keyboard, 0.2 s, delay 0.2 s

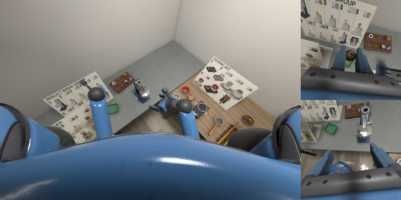R 36 647 289, -56 70 44, 63 3 77, 94. L -359 643 353, -44 76 47, 73 0 69, 26. Base. Camera 988, 0 91 42, 100 0 0

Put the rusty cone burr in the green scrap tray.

L> x5
